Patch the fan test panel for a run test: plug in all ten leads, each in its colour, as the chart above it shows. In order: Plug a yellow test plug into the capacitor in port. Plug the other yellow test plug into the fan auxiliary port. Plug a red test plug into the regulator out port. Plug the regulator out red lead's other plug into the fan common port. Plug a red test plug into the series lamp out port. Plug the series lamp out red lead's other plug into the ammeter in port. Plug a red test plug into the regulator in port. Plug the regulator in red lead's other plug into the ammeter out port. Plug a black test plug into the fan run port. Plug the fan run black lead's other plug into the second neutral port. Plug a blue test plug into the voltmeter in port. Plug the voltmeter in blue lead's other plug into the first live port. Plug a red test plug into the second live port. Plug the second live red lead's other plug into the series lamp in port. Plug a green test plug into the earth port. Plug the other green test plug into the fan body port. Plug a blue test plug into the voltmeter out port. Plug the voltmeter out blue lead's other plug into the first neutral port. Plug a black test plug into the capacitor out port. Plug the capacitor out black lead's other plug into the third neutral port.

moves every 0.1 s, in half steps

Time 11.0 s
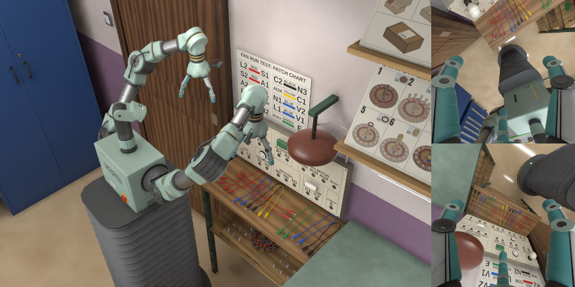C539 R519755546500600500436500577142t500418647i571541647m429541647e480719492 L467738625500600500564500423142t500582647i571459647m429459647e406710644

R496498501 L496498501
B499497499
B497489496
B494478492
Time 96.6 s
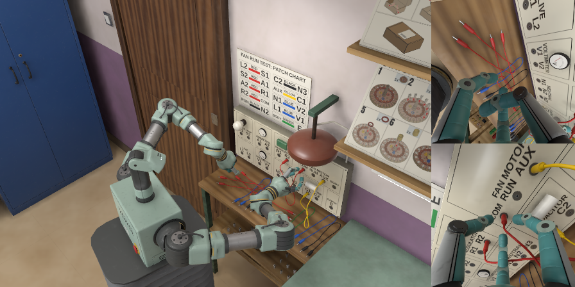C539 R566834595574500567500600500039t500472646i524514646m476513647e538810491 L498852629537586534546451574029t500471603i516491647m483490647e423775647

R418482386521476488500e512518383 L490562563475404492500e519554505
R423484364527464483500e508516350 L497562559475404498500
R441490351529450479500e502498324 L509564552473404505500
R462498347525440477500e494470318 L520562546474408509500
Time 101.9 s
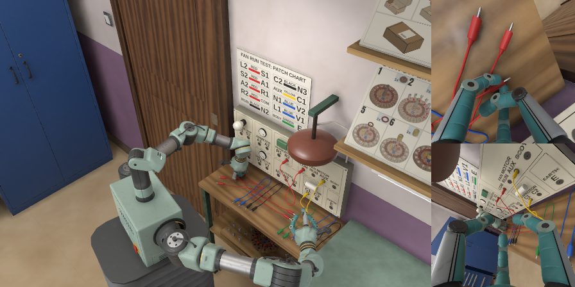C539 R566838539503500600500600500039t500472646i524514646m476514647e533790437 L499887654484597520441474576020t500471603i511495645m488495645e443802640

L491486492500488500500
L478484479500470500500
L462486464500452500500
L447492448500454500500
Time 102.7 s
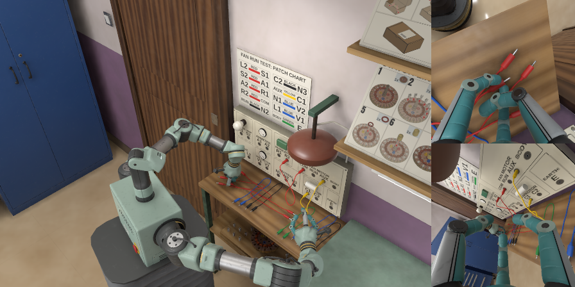C539 R566838539503500600500600500039t500472646i524514646m476514647e533790437 L488885640480597517426474562020t500471603i511494645m488495645e437801644

L471502446500526500500
L481500464
hold
hold
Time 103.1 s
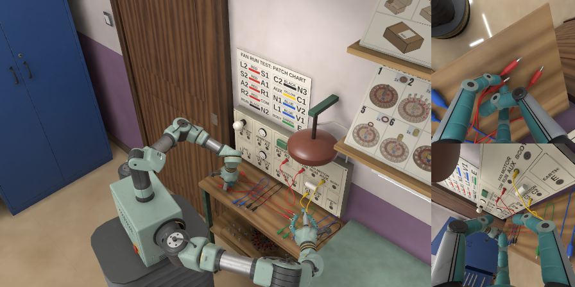C539 R566838539503500600500600500039t500472646i524514646m476514647e533790437 L486886635482597518432474569020t500471603i511494645m488495645e435800645

hold
hold
hold
hold
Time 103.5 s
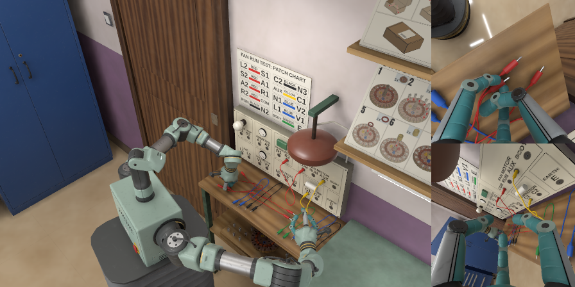C539 R566838539503500600500600500039t500472646i524514646m476514647e534790437 L486886634482597518433474569020t500471603i511494645m488495645e435800645

hold
hold
hold
hold
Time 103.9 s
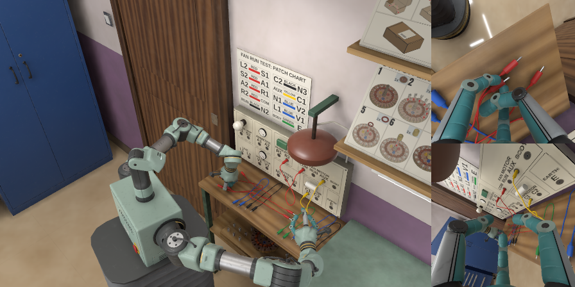C539 R566838539503500600500600500039t500472646i524514646m476514647e533790437 L486886634482597518433474569020t500471603i511494645m488495645e435800645

hold
hold
hold
hold
hold
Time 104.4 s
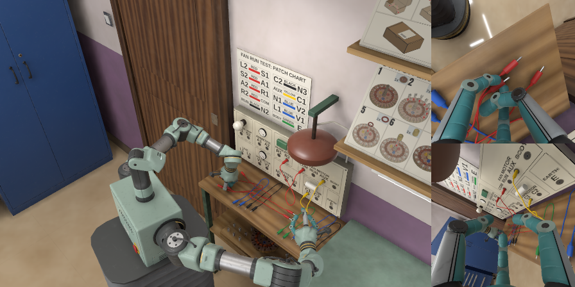C539 R566838539503500600500600500039t500472646i524514646m476514647e533790437 L486886634482597518433474569020t500471603i511494645m488495645e435800645

hold
hold
hold
hold
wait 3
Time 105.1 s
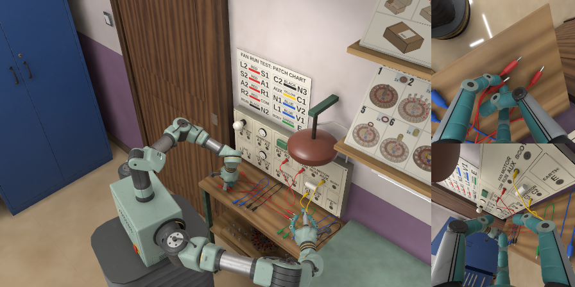C539 R566838539503500600500600500039t500472646i524514646m476514647e533790437 L486886634482597518433474569020t500471603i511494645m488495645e435800645

hold
hold
hold
hold
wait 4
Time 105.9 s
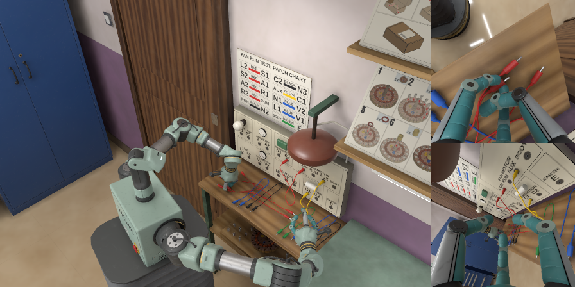C539 R566838539503500600500600500039t500472646i524514646m476514647e533790437 L486886634482597518433474569020t500471603i511494645m488495645e435800645

hold
hold
hold
hold
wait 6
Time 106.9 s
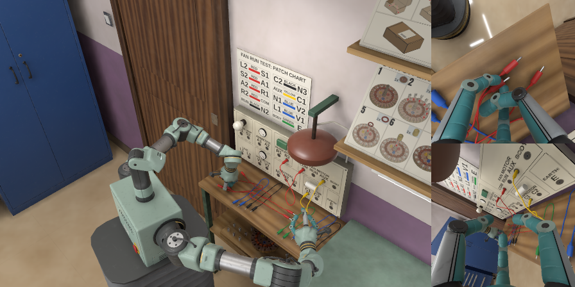C539 R566838539503500600500600500039t500472646i524514646m476514647e533790437 L486886634482597518433474569020t500471603i511494645m488495645e435800645

hold
hold
hold
hold
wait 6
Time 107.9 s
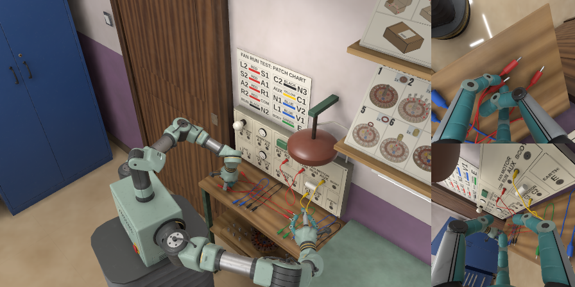C539 R566838539503500600500600500039t500472646i524514646m476514647e533790437 L486886634482597518433474569020t500471603i511494645m488495645e435800645

hold
hold
hold
hold
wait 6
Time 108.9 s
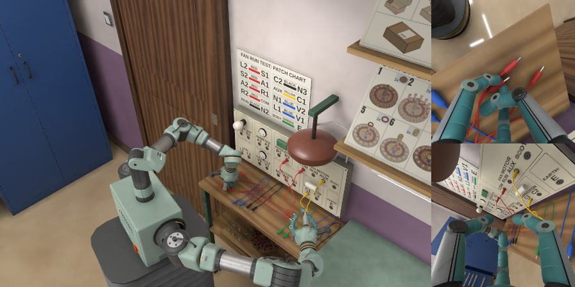C539 R566838539503500600500600500039t500472646i524514646m476514647e533790437 L486886634482597518433474569020t500471603i511494645m488495645e435800645

hold
hold
hold
hold
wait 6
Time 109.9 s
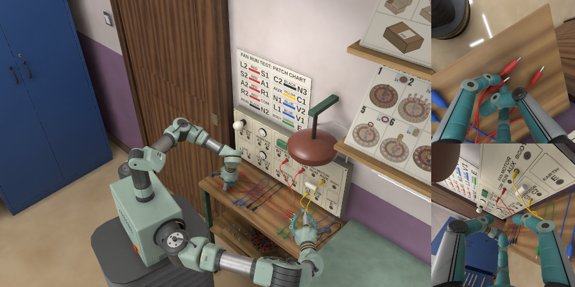C539 R566838539503500600500600500039t500472646i524514646m476514647e533790437 L486886634482597518433474569020t500471603i511494645m488495645e435800645

hold
hold
Li500499499m500498499
Li508495499m492495499
Lt500501498
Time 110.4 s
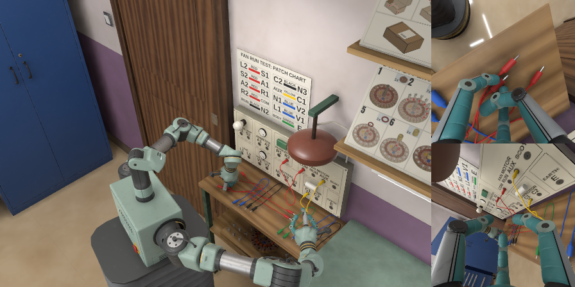C539 R566838539503500600500600500039t500472646i524514646m476514647e533790437 L486886634482597518433474569026t500471603i515491644m485493644e435800645

Li509495499m491495499
Li503499501m498498501
Li499501502m502500502
hold
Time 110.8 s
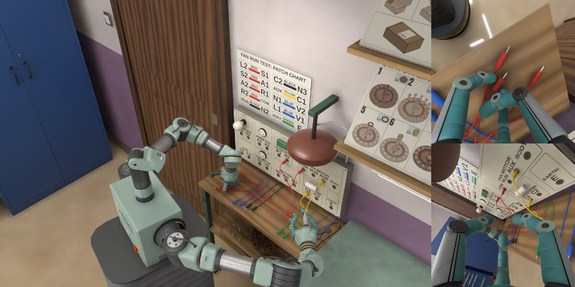C539 R566838539503500600500600500039t500472646i524514646m476514647e533790437 L486886634482597518433474569031t500472601i519489645m481490646e435800645

Lt500500501i497502502
Li498501501m502500501
Lm501500501
Lt500499501
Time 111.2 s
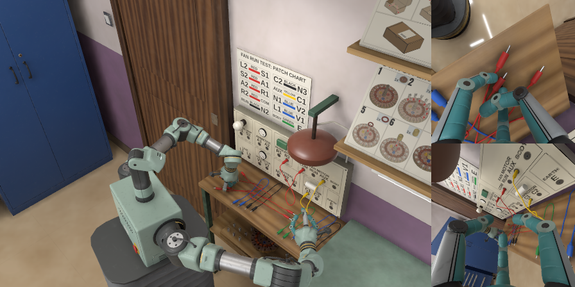C539 R566838539503500600500600500039t500472646i524514646m476514647e533790437 L486886634482597518433474569029t500472602i517490646m483490647e435800645

hold
hold
L497492500499502498500
L497484500497506500500
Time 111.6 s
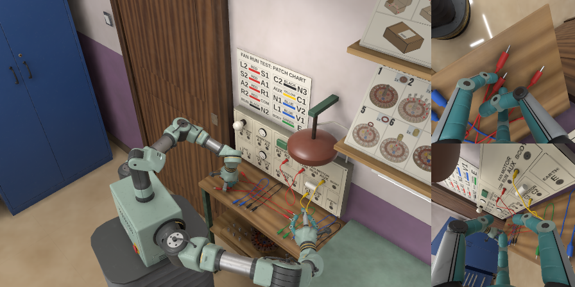C539 R566838539503500600500600500039t500472646i524514646m476514647e534790437 L486885634482597518433474570029t500471602i517490646m483490647e435800645

L496470501492518499500
L494458499484532500500
L490450498476554499500
L488448495469574497500
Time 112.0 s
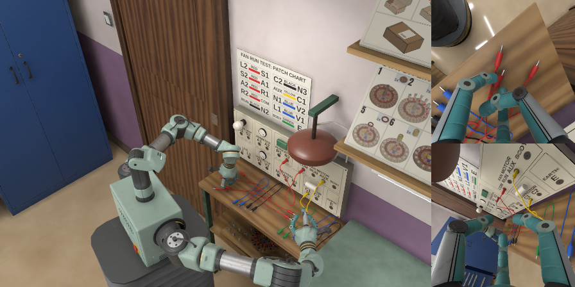C539 R566838539503500600500600500039t500472646i524514646m476514647e533790437 L485880634485598513446480582029t500471602i517490647m483490647e432797646

L486448493465590492500
L485452494461598488500
L483452496459600482500
L482456497461600478500
